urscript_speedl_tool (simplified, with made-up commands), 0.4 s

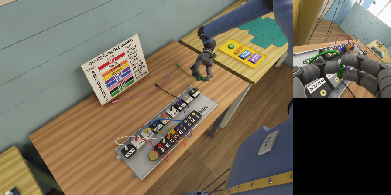R 309 873 797, -34 27 -90, -84 -52 17, 3, tips 0 -16 159, 15 7 159, -15 12 160. Base. Camera 1031, -1 80 60, 100 2 0

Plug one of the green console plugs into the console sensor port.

speedl(in_tool([-0.061, 0.074, 0.149, -0.14, 0.34, 1.02]), a=5)
rq_move(255)
set_thumb([0.000, 0.000, 0.000])
set_index([0.000, 0.000, 0.000])
set_middle([0.000, 0.000, 0.000])
set_base([0.000, 0.000, 0.000])
